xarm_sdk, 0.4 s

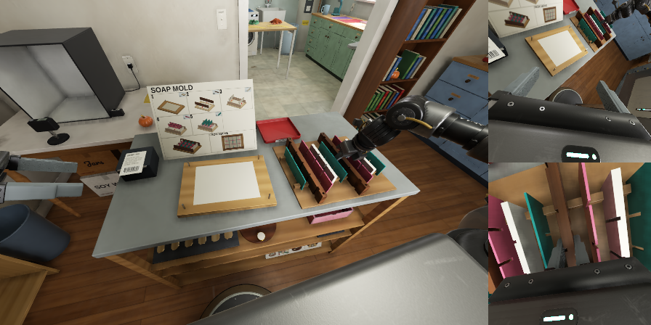R 494 -543 43, 36 -2 -93, -7 -100 -1, 18. L 397 227 311, 23 -75 -63, -82 -50 29, 110. Base. Camera 126 -22 559, 65 -19 -74, -28 -96 0
right.set_servo_cartesian([494.1, -543.2, 42.8, -179.6, -21.3, -4.4])
right.set_gripper_position(138)
left.set_servo_cartesian([396.8, 226.7, 311.2, 154.9, -46.3, -39.9])
left.set_gripper_position(850)
base.move(0.0, 0.0, 0.0)

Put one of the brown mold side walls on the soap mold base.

right.set_servo_cartesian([493.4, -544.2, 74.6, -179.6, -21.3, -4.4])
right.set_gripper_position(0)
left.set_servo_cartesian([396.8, 226.5, 311.2, 154.9, -46.3, -40.0])
